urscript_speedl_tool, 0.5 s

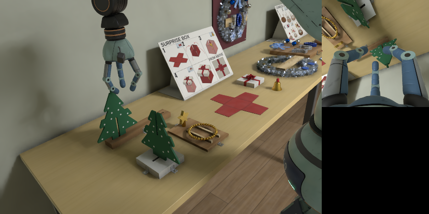R -146 287 722, -2 100 -1, -96 -2 27, 40, tips 0 -28 147, 24 14 147, -24 14 147. Base. Camera 1309, -5 46 89, 100 10 0

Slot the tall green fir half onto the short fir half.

speedl(in_tool([-0.035, 0.081, -0.015, -0.04, -0.04, 0.70]), a=5)
rq_move(183)
set_thumb([0.000, 0.000, 0.000])
set_index([0.000, 0.000, 0.000])
set_middle([0.000, 0.000, 0.000])
set_base([0.000, 0.000, 0.000])
